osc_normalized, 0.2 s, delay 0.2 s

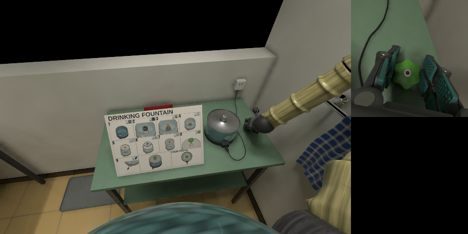R 620 -592 836, 56 -35 -75, -53 -85 0, 45. Base. Head -13 46. Camera 128 -20 1538, 67 -16 -72, -23 -97 0

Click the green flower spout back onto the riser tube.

[0.001, 0.001, 0.025, 0.000, 0.000, 0.000, 0.37, 0.000, 0.000, 0.000, 0.000, 0.000]
